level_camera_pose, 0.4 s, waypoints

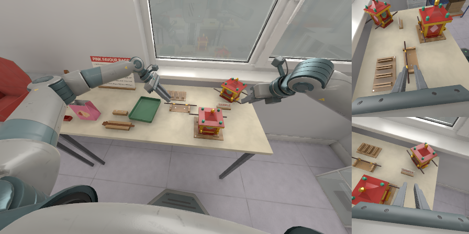R 347 389 425, -3 84 55, 100 0 6, 25. L -46 492 559, 61 79 -8, -12 -1 -99, 24. Base. Camera 570, 0 77 64, 100 0 0
R587597356497584555600500506025 L489623390561579492488499401024 B500500500

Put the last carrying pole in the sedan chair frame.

L484630394561579493489500401024
